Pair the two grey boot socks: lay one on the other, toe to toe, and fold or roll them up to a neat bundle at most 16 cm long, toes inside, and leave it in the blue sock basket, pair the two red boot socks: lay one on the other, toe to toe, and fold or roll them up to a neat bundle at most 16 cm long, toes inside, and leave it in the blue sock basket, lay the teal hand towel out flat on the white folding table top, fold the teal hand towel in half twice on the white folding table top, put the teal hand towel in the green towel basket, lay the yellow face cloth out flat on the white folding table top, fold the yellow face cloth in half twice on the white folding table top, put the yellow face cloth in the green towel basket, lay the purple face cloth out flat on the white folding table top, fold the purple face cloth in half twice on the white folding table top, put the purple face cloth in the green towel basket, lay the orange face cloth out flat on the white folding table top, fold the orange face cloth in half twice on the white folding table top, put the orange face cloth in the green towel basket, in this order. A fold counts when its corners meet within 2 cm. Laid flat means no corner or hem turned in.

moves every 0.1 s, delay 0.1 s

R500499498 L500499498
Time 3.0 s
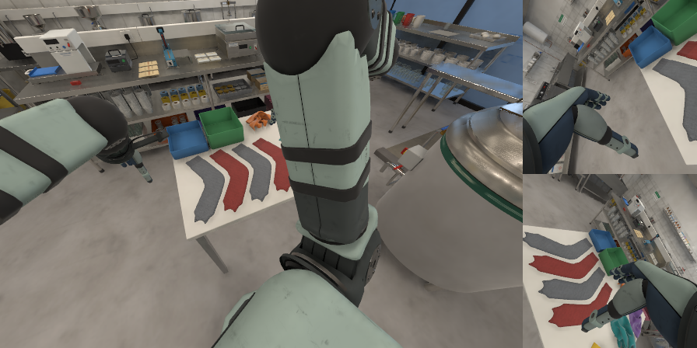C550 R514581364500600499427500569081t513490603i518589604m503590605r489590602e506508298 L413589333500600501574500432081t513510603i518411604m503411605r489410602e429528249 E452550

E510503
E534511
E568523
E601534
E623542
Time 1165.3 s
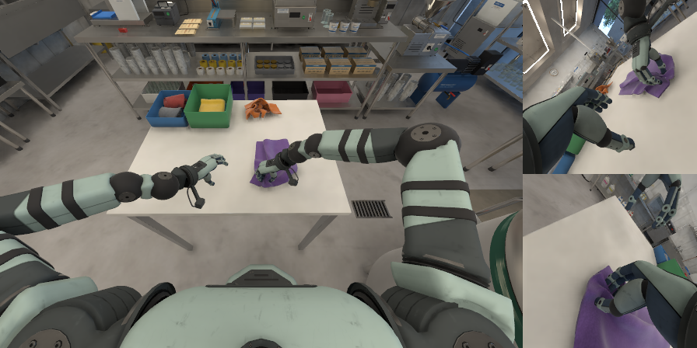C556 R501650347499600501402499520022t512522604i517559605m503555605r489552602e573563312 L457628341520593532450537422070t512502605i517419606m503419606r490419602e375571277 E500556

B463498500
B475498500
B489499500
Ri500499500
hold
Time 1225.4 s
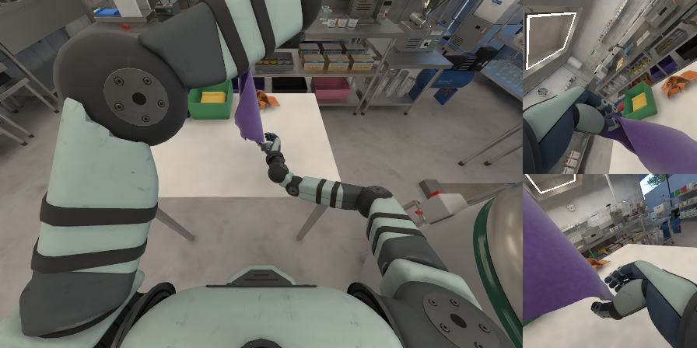C556 R498631384434526570573500569037t513514604i517564606m503564605r489565603e571609301 L482556379484594530543534416000t510468605i519460605m501458607r490461602e466524289 E500556

Rt500503500i500494500m500495500r500494500
R499499500t500504500i500494500m500494500r500494500
Ri500494500m500494500r500494500
Rt500504500i500494500m500494500r500494500
Rt500504500i500494500m500494500r500494500
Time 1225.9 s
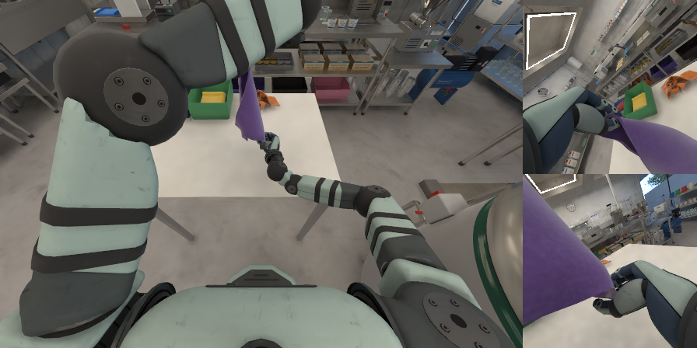C556 R497631385433526570573500569024t513519604i517555606m503556606r489556603e569609301 L482556379484594530543534416000t510468605i519460605m501458607r490461602e466524289 E500556

Rt500504500i500494500m500494500r500494500
Rt500504500i500494500m500494500r500494499
Rt500504500i500494500m500494500r500494499
Rt499504500i500494500m500494500r500494500
Rt499505500i500493499m500494499r500495500
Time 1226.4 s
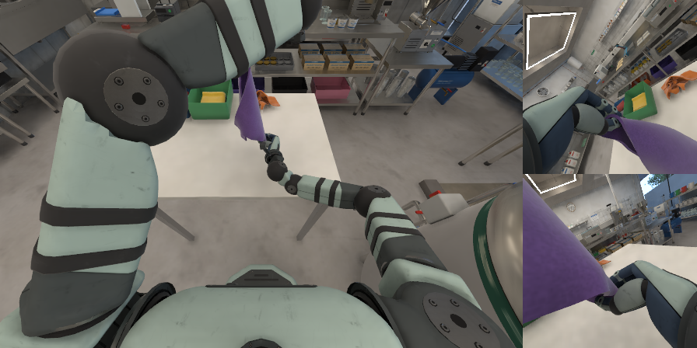C556 R497631385433526570573500569010t513525604i517547606m503547606r489547602e569609301 L482556379484594530543534416000t510468605i519460605m501458607r490461602e466524289 E500556

Rt500505500i500493498m500494499r500495500
Rt500505500i500494498m500494500r500494500
Rt500506500m500495500r500495500
Rt500507500
Rt500506499i500498499m500498499
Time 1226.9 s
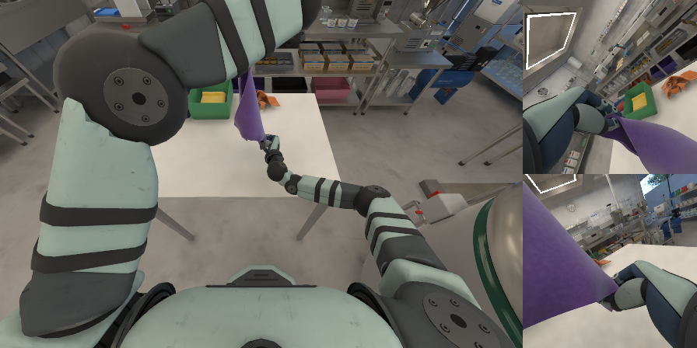C556 R497631385433526570573500569000t512528605i518542605m503540606r489539602e569609301 L482556379484594530543534416000t510468605i519460605m501458607r490461602e466524289 E500556

Rt501510497i500496499m501496498
Rt502515494i499493497m501494497
Rt502519493i499490496
hold
Rm501494497
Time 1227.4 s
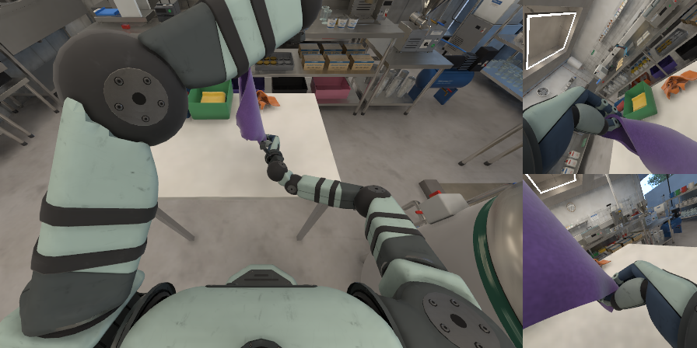C556 R497631385433526570573500569000t512530605i518541605m503540606r489538602e569609301 L482556379484594530543534416000t510468605i519460605m501458607r490461602e466524289 E500556

hold
hold
hold
hold
hold
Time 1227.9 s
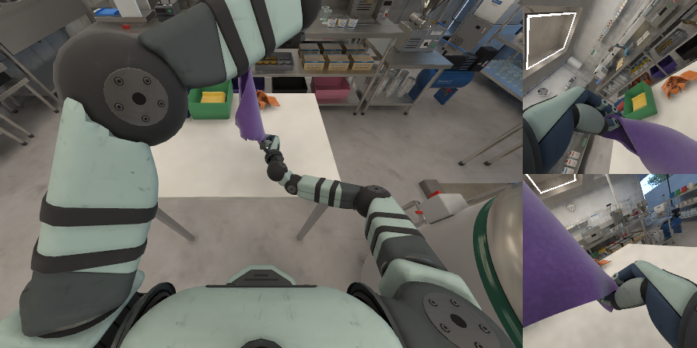C556 R497631385433526570573500569000t513530605i519541605m503539606r489538602e569609301 L482556379484594530543534416000t510468605i519460605m501458607r490461602e466524289 E500556

hold
hold
hold
hold
hold
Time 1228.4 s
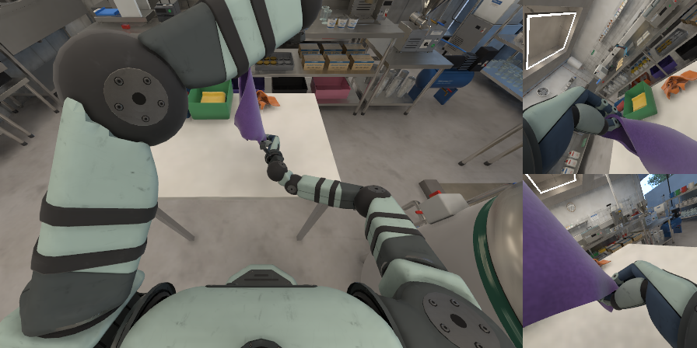C556 R497631385433526570573500569000t513530605i519541605m503539606r489538602e569609301 L482556379484594530543534416000t510468605i519460605m501458607r490461602e466524289 E500556

hold
hold
hold
R501498499501500498500 L497500498501501500500
R504496500502499496500 L495501497502503500500
R509492501503498493500 L491502496503507499500e473485495
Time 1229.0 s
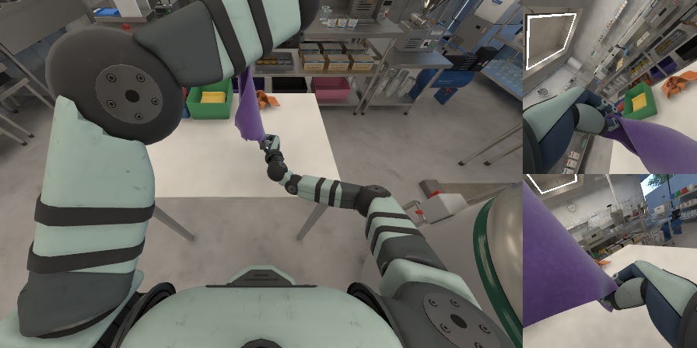C556 R498630385434527570572498569000t513530605i519541605m503539606r489538602e569608301 L482556379485594531542535416000t510468605i519460605m501458607r490461602e465524289 E500556

R512489502504497490500 L488503495504510499500
R515486502505497487500 L485505494505513498500
R517485502505496486500 L485506494506515498500
R518484503506496485500 L485507494507516498500
R517484503506495485500 L486507494507516498500
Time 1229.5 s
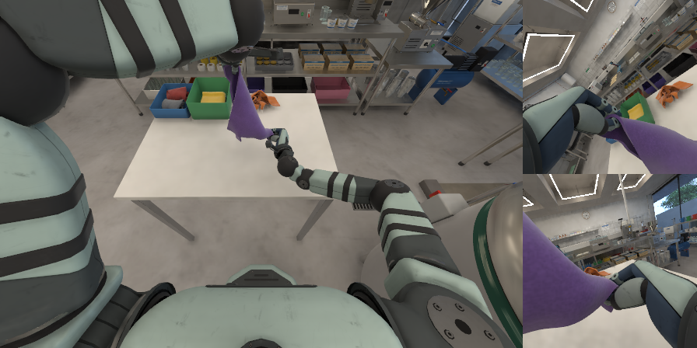C556 R506624387436535569566479572000t513530605i519541605m503539606r489538602e577602302 L476559378495591542524542413000t511468605i519460605m501458607r490461602e445516286 E500556

R518483503506495485500 L486507495506516498500
R517483502506496485500 L487507495506515498500
R517483502506496485500 L487508495506515498500
R516483502505496485500e514486496 L487508495507516498500
R516483502506496485500e514487494 L487509495507516498500
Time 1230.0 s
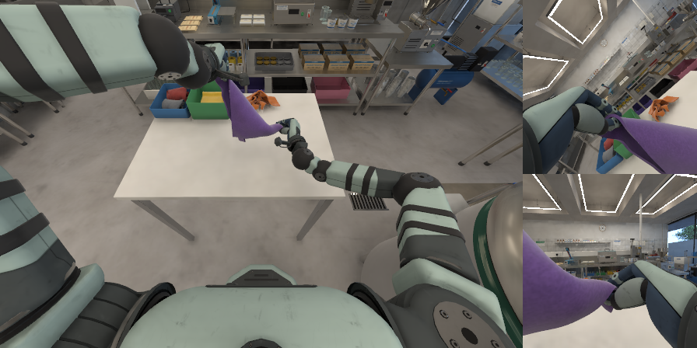C556 R515616389442545568550455573000t513530605i519541605m503539606r489538602e586592300 L470563376511585552501552415000t511468605i519460605m501458607r490461602e420517283 E500556

R514482502506495485500e512485496 L489509496506516498500
R514481502506495485500e512484495 L490510497506516499500
R514481502505496485500 L491510497507516498500
R513480501505496485500 L492511496507515498500
R511479500506495485500 L492512496507515498500
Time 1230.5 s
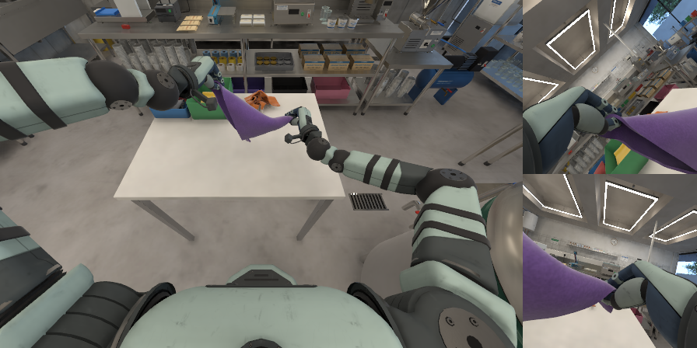C556 R523607390450554568529436571000t513531605i519541605m503539606r489538602e593584297 L465568375529577556480562425000t511468605i519459605m501458607r490461602e398529280 E500556

R510479500506495485500 L493512497507516498500
R510478500506496485500 L495512498507516498500
R509478500506496485500 L496512499507516498500
R509478500506496485500 L497513499507516498500
R508477500505496486500 L498513499507516498500
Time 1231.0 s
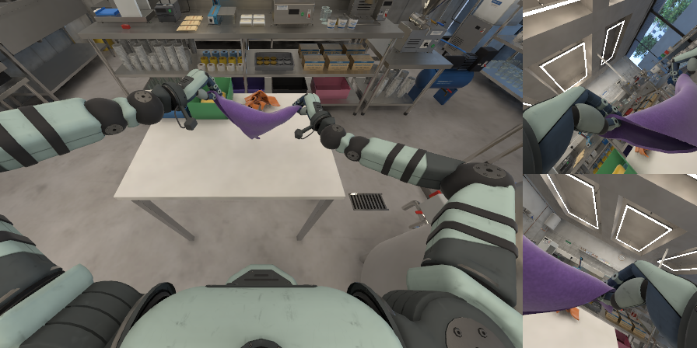C556 R529596391460559570504424565000t513531605i519541605m503539606r489538602e598575294 L463575374546569555463572441000t511468605i519459605m501458607r490461602e388542280 E500556

R507477499505495486500 L498513499506515498500
R505479499505496486500 L498513499506514499500
R504482499505497488500e501492498 L499512499505512499500
R502487499503497492500 L500508499504509499500
R502492498502498495500 L500504499502505499500
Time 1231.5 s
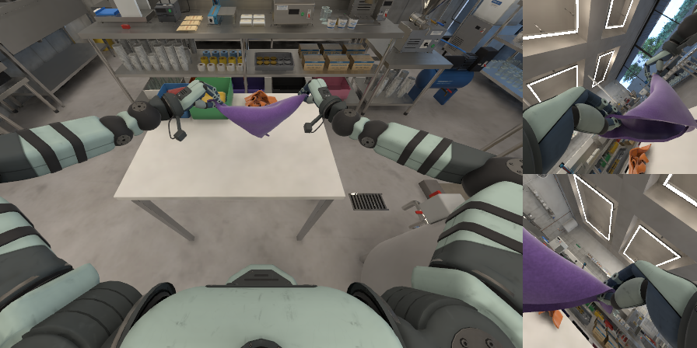C556 R532586391470561573481421558000t513531605i519541605m503539606r489538602e601567291 L462582374561563549452578460000t511467605i519459605m501458607r490461602e386552284 E500556

R501495498 L500501499501502499500
L501500498
R500499499
hold
L500499499
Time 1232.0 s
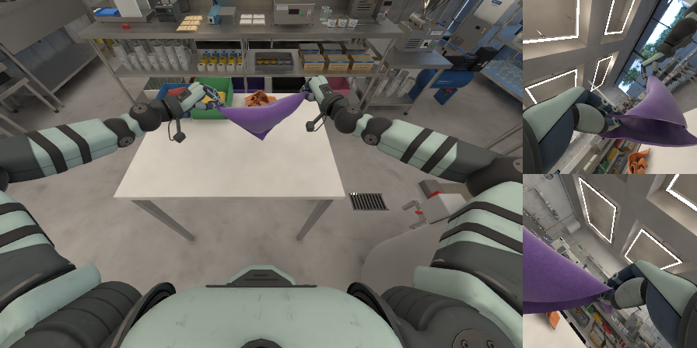C556 R532585391471561573478421557000t513531605i519541605m503539606r489538602e601566290 L462582374563561548452579462000t511467605i519459605m501458607r490461602e387554286 E500556

hold
L501498499
hold
hold
hold
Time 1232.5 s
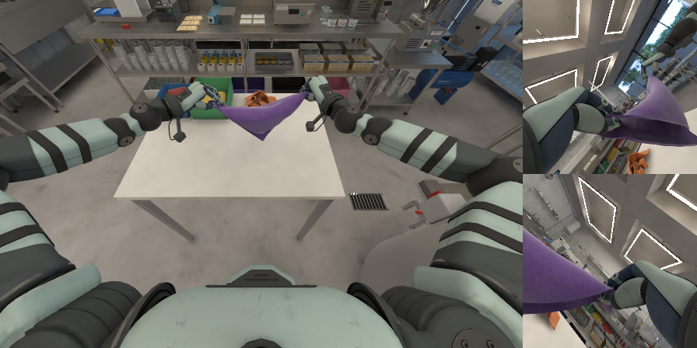C556 R532585391471561573478421557000t513531605i519541605m503539606r489538602e601566290 L462582374563561548452579462000t511467605i519459605m501458607r490461602e387553286 E500556

hold
hold
hold
hold
hold
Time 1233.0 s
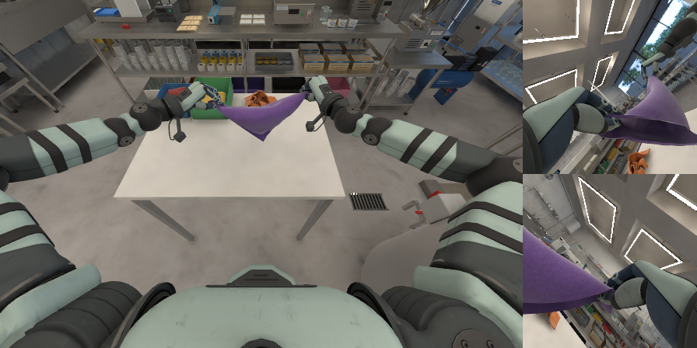C556 R532585391471561573478421557000t513531605i519541605m503539606r489538602e601566290 L462582374563561548452579462000t511467605i519459605m501458607r490461602e387553286 E500556

hold
hold
hold
hold
hold
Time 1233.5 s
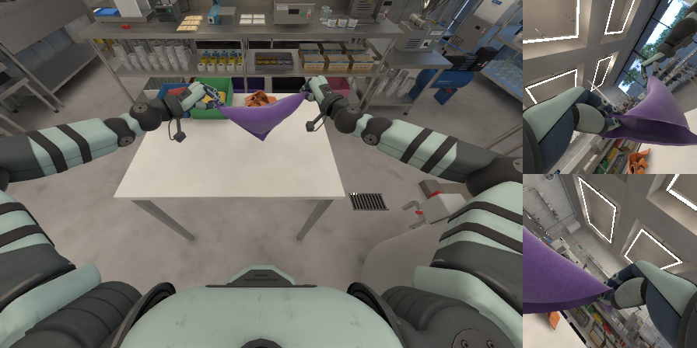C556 R532585391471561573478421557000t513531605i519541605m503539606r489538602e601566290 L462582374563561548452579462000t511467605i519459605m501458607r490461602e387553286 E500556

R500501498500501501500 L501498499500499501500
R500503498499501503500 L501496499499497501500
R500508497497502507500 L501494498497494501500
R500511497496503510500 L501491499495490501500
R499515496495503512500 L502489499494487502500
R498517496494504514500 L503487499493486502500
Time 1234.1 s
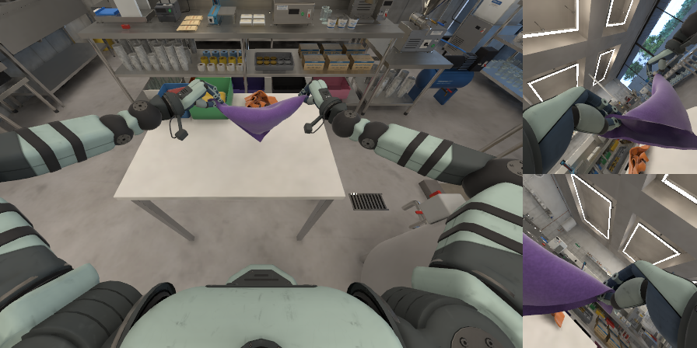C556 R532588390468561572487421560000t513531605i519541605m503539606r489538602e601568291 L462580374558564550454576455000t511467605i519459605m501458607r490461602e386550284 E500556

R497518496494504515500 L503488499493486502500
R496517496494504515500 L503488500493485502500
R496518495494504514500 L504488500493485502500e511481499
R495518495494505514500 L505488500493485503500e514479501
R495517495494505515500 L505488500493485503500
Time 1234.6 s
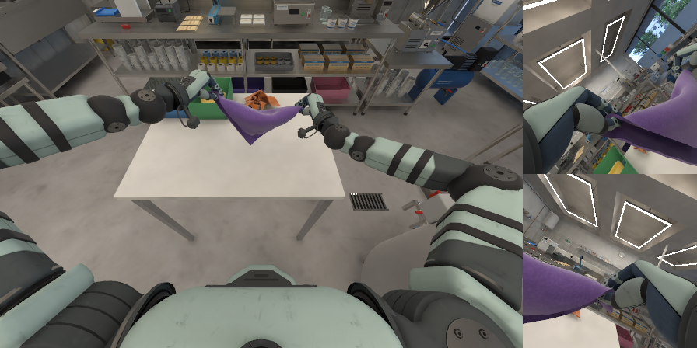C556 R530598389457559568511428569000t513531605i519541605m503539606r489538602e600574292 L464574375542573554466568435000t511467605i519459605m501458607r490461602e390540281 E500556

R494517495494504515500 L506488500493485502500
R493517495494504515500e494517504 L507489501493485502500
R493517495494504514500 L508489501494485503500
R493516494494505514500 L508490501494485503500
R491515494494505515500 L508489502493485502500
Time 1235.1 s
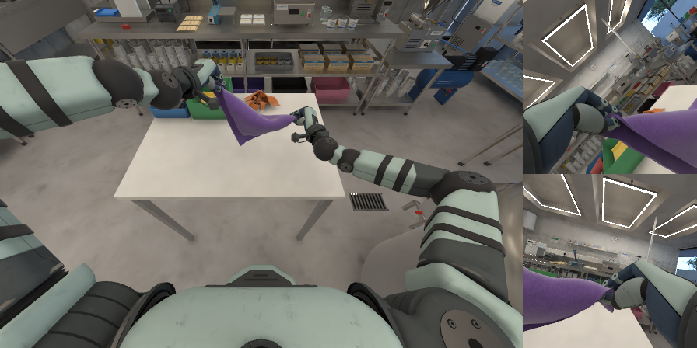C556 R526607387447553566535442574000t513531605i519541605m503539606r489538602e597582294 L466569376524581553483558420000t511467605i519459605m501458607r490461602e402527282 E500556

R490515494494504515500 L508490502493485502500
R490515494494504514500 L509491502493484502500
R490515494494504514500 L510491501493484502500
R489514494494504514500 L510492501493485502500
R488513494494504515500 L510493502493485502500
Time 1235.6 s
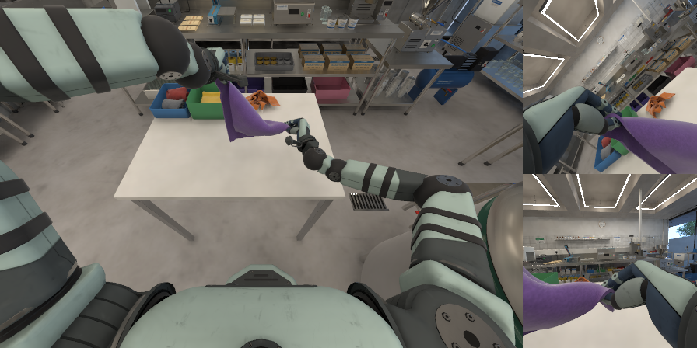C556 R521615384439545566554463576000t513531605i519541605m503539606r489538602e593589296 L471564377507588547505547412000t510467605i519459605m501458607r490461602e422517284 E500556

R488512494494505515500 L510494503493485502500
R488512494494505514500e489518502 L511494502493485502500
R487512494494504514500 L511494502494486502500
R487511493495504513500 L511495502494487502500
R489508494496503511500 L509497501495489502500
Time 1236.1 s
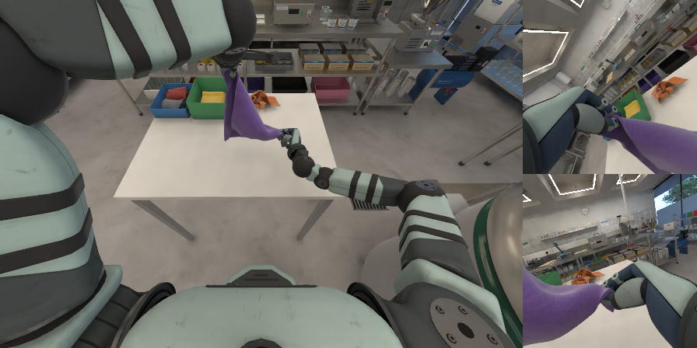C556 R514622381434535566567487573000t512531605i519541605m503539606r489538602e588597297 L476561379493593535528536411000t510467605i519460605m501458607r490461602e446517287 E500556

R491506496497502508500 L506498500496492501500
R494503497498501505500 L503498500498495501500e523507501
hold
L499498498500499500500
hold
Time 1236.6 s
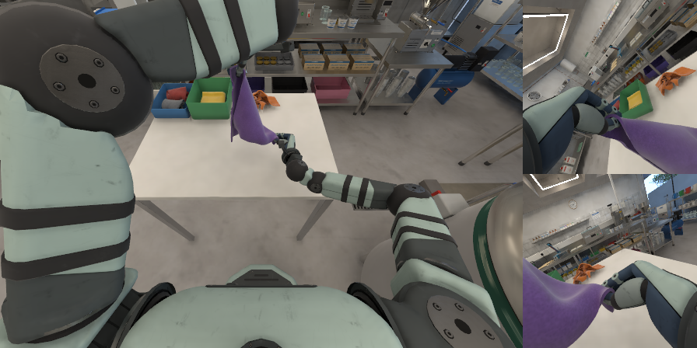C556 R511625380432529567570500571000t512531605i519541605m503539606r489538602e585600297 L479561379487595528538531413000t510467605i519460605m501458607r490461602e459520288 E500556

L499500499
hold
hold
hold
hold
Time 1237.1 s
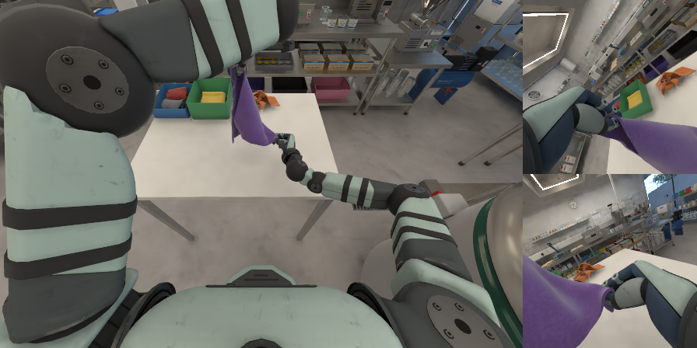C556 R511625380432529567570500571000t512531605i519541605m503539606r489538602e585600297 L479561379487595528539530413000t510468605i519460605m501458607r490461602e460520288 E500556

hold
hold
hold
hold
hold
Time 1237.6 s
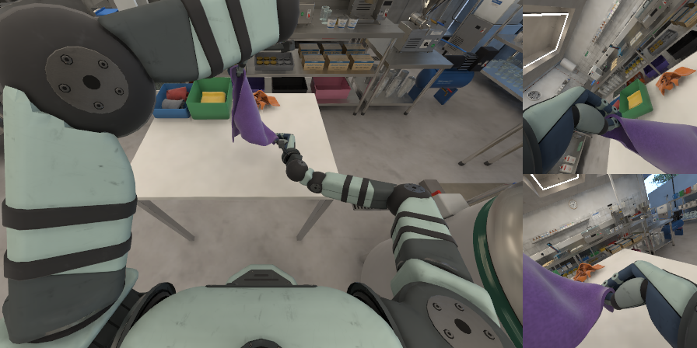C556 R511625380432529567570500571000t512531605i519541605m503539606r489538602e585600297 L479561379487595528539530413000t510468605i519460605m501458607r490461602e460520288 E500556

hold
hold
R496502499t502515494i498493497m501496497r500502500
R492504500t501503498i499504500m500507499r500508501
R490505500t500488499i499518501m500521500r499520501
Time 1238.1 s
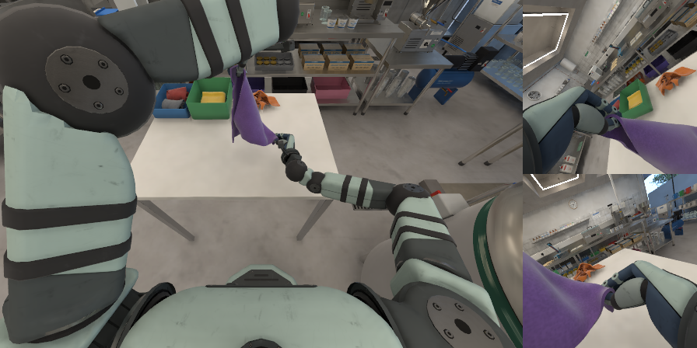C556 R510625380432529567570500571000t512531605i519541605m503540606r489539602e585600298 L479561379487595528539530413000t510467605i519460605m501458607r490461602e460520288 E500556

R491505500500501500500t500482500i499522500m500521500r500525500
R491505500t500481500m501520499r500518499
R492505500t500489500i499512499r501510499
R494503499i499505500m500505500r501504500
Rt500499500
